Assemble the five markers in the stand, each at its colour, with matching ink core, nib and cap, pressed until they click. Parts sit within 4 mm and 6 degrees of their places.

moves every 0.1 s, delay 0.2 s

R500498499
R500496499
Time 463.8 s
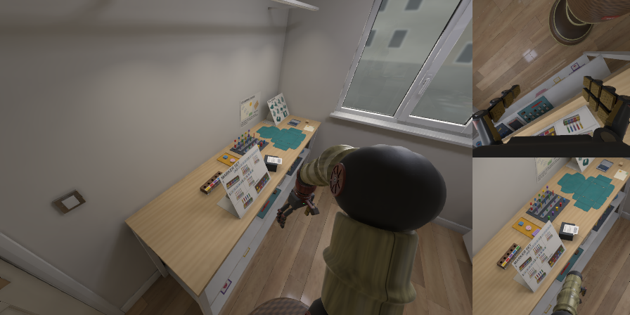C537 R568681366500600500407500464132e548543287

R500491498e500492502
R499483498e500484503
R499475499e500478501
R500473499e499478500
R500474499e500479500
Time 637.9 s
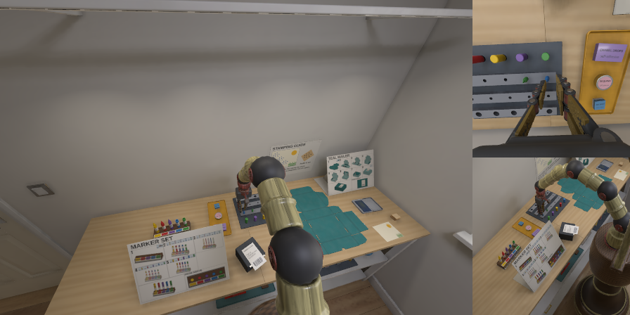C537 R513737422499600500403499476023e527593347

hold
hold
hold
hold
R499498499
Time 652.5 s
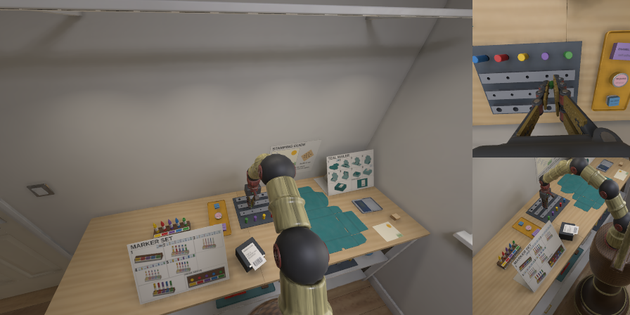C537 R518729424500600501403500476010e530589346

R449491486
R449492486500499501500
R450493485
R451494486
R450494486
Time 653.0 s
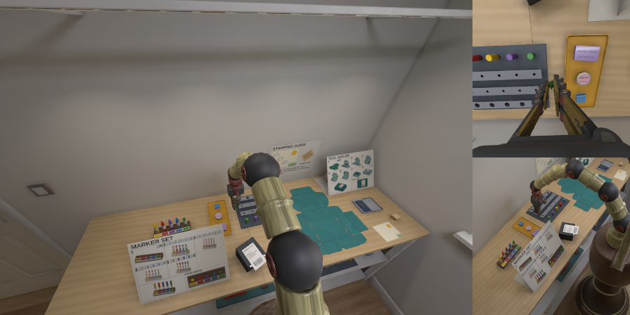C537 R495726417500600501403500475010e517585340

R450493487500499501500
R450493487
R451493486
R451494486499499501500
R451493487
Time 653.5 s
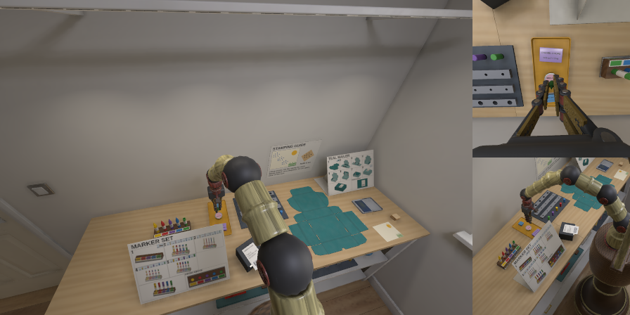C537 R468723410500600501403500474010e504585336

R451493487
R451493487
R452493486
R453493487500499501500
R458494488
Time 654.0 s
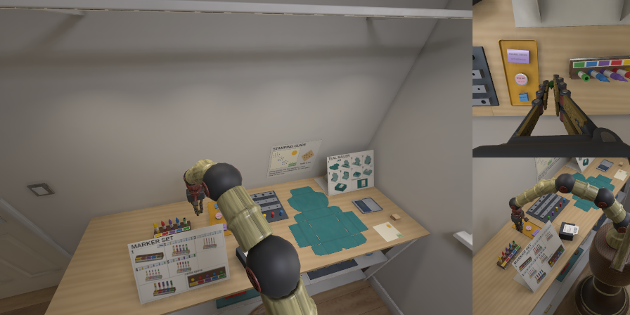C537 R438720402500600500404500473010e491589332

R465494491
R476495493
R487497495
R495498497
hold
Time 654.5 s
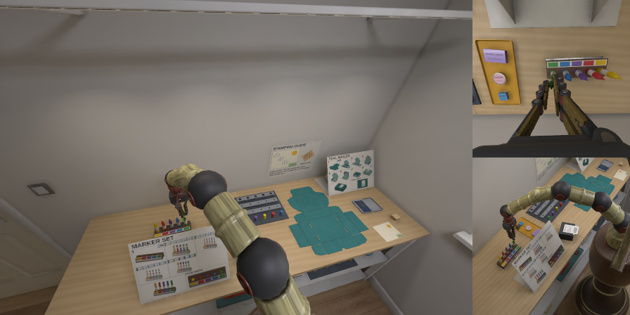C537 R425719399500600500404500472010e483592329

hold
hold
R502505500
R502511500
R502512500
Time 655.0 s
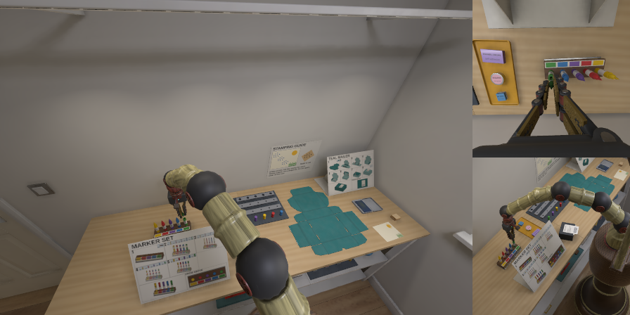C537 R424720399499600500404499472010e482593330

R501509500501500500500
R502506499
R502505498
R502505499
R501506499
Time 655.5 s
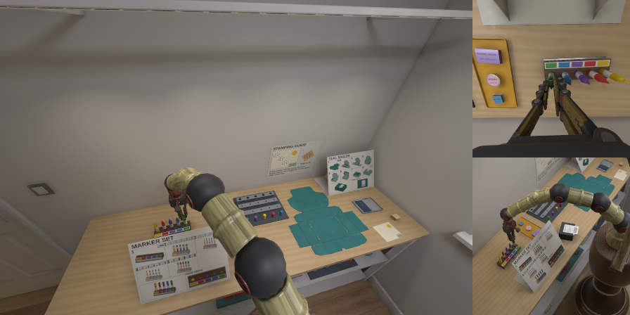C537 R424725399499600501404500472010e481596331

R501504499
hold
hold
hold
hold
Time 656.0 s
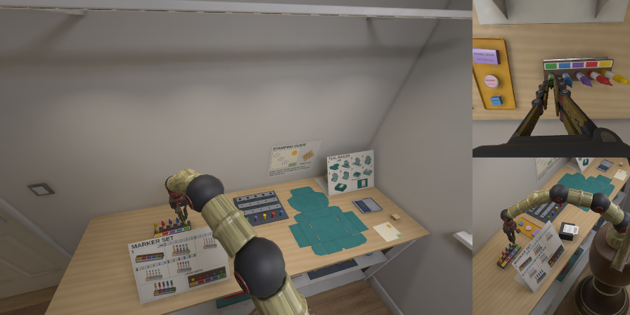C537 R424727399499600501404500472010e481597331

R502502499
R502505499
R503507498
R503509497
R503510497
